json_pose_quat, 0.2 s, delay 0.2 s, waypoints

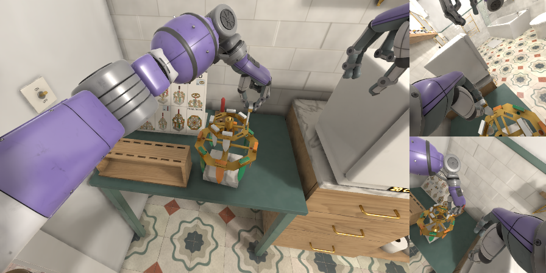R 459 -221 1243, 0 0 -100, 97 25 0, 41, tips 15 19 124, 23 75 125, 7 75 126, -10 40 66. L 580 -58 1086, -1 -3 -100, 3 100 -3, 7, tips 16 -34 124, 24 -56 126, 7 -56 125, -10 -43 56. Base. Camera 123 12 1400, 70 10 -71, 14 -99 0
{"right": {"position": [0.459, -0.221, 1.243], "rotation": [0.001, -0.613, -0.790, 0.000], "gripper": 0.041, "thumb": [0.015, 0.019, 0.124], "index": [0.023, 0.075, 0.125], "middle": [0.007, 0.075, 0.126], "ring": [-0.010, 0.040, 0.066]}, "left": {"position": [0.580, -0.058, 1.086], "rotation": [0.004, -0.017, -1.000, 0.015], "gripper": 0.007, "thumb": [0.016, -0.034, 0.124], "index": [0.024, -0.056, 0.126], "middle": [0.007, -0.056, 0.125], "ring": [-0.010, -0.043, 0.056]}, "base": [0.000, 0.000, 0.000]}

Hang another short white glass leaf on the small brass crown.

{"right": {"position": [0.460, -0.221, 1.243], "rotation": [-0.005, -0.613, -0.790, -0.006], "gripper": 0.042, "thumb": [0.015, 0.018, 0.124], "middle": [0.007, 0.074, 0.126]}, "left": {"position": [0.580, -0.058, 1.078], "rotation": [0.006, -0.015, -1.000, 0.019], "gripper": 0.000, "thumb": [0.017, -0.048, 0.119], "index": [0.022, -0.048, 0.123], "middle": [0.006, -0.049, 0.122], "ring": [-0.010, -0.042, 0.056]}}
